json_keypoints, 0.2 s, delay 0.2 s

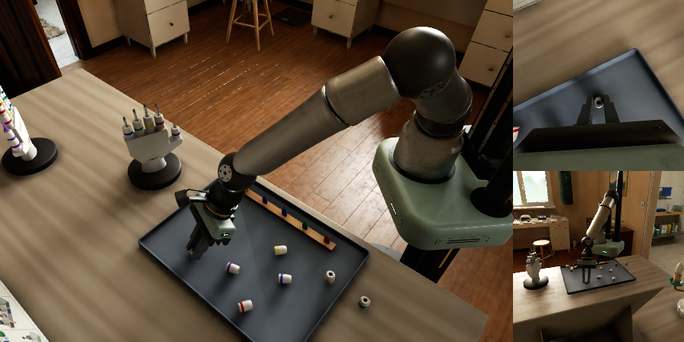R 623 204 23, 46 19 -87, 39 -92 0, 18. Base. Camera 531 684 743, -6 -70 -71, -100 8 1
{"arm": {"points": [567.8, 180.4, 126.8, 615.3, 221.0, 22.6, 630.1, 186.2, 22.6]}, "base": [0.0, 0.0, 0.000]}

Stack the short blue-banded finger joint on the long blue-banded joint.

{"arm": {"points": [569.7, 177.8, 143.0, 620.6, 210.2, 38.8, 628.5, 191.8, 38.8]}, "base": [-0.1, 0.1, 0.000]}
